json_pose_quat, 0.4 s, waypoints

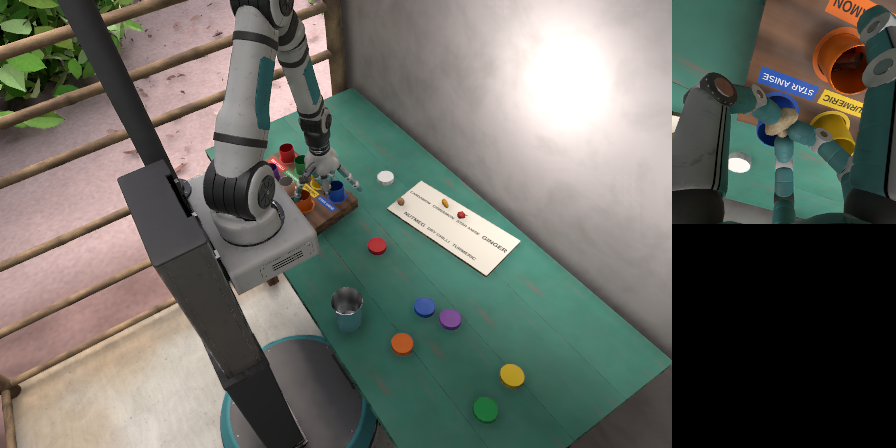R 350 230 114, 0 -1 -100, 39 92 -1, 16, tips 0 -18 132, 90 -29 145, 7 9 132, -10 14 132, -100 -32 140. Base. Camera -66 -694 1123, 28 59 -76, 86 -51 -9
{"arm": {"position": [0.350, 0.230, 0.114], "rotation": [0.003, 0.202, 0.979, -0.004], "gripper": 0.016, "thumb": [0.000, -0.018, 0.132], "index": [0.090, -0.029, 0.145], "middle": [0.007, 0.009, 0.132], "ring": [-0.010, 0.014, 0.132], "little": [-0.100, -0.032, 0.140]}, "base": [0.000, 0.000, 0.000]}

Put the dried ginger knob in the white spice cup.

{"arm": {"position": [0.297, 0.313, 0.115], "rotation": [-0.002, 0.201, 0.980, 0.001], "gripper": 0.001, "thumb": [0.000, -0.014, 0.130], "middle": [0.005, 0.005, 0.129], "ring": [-0.010, 0.012, 0.131], "little": [-0.101, -0.033, 0.140]}}
